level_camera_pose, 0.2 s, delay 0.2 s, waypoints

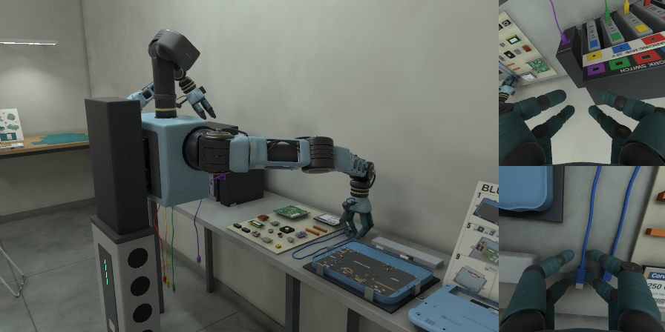R 361 547 1242, -5 100 -5, -70 1 71, 20, tips 19 -18 131, 19 18 131, -19 10 131, -19 -14 132. L -171 188 1623, 50 85 17, -32 0 95, 37, tips 19 26 111, 19 -26 111, -19 -19 131, -19 18 131. Base. Camera 1324, 0 24 97, 100 1 0
R590637560495600495430501571020t500500500i500500500m500500500r500500500 L457547656550585517468500595037t500500500i500500500m500500500r500500500 B500500500

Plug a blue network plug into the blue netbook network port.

R590637560495600495430500572020t500500499m500500501r500515497 L457547656550585516468500595037
